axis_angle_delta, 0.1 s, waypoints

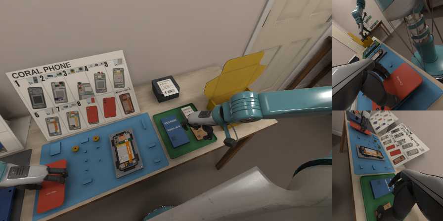R 335 -238 101, -4 -1 -100, 81 58 -4, 40, tips 15 9 116, 15 85 117, 6 44 74. L 385 290 43, 0 0 -100, 6 100 0, 59, tips 15 -9 125, 21 -82 126, 4 -85 126. Base. Head -23 52. Camera 127 -29 587, 57 -24 -78, -39 -92 0

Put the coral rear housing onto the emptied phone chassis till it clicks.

right position: 0.0 0.0 -0.1; gripper: 4.0; thumb: 0.0 0.0 0.0; index: 0.0 0.0 0.0; middle: 0.0 0.0 0.0
left position: 0.1 -2.2 2.0; rotation: -0.81 0.05 -0.59 0.5; gripper: 4.4; thumb: 0.1 -0.9 0.0; index: 0.0 0.6 0.0; middle: 0.0 0.3 0.0
base: 0.0 0.0 0.0
head: 0.6 0.0
